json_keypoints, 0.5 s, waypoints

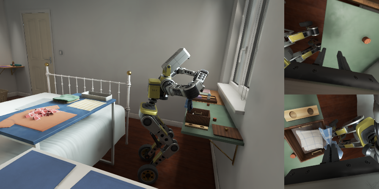R 227 -256 957, -28 10 -95, -89 34 30, 3. L 396 164 884, -7 -19 -98, 94 -33 0, 37. Base. Camera -203 -1508 1287, 2 97 -26, 100 0 6
{"right": {"points": [260.1, -267.9, 1071.2, 236.7, -259.6, 953.2, 216.5, -251.8, 960.0]}, "left": {"points": [403.7, 187.5, 1001.7, 422.8, 155.0, 884.3, 368.9, 173.9, 884.2]}, "base": [0.0, 0.0, 0.000]}

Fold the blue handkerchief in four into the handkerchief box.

{"right": {"points": [261.8, -269.9, 1055.1, 239.7, -262.1, 936.7, 216.8, -253.3, 944.3]}, "left": {"points": [405.4, 180.2, 1013.8, 426.0, 148.5, 896.4, 371.3, 165.0, 896.2]}}
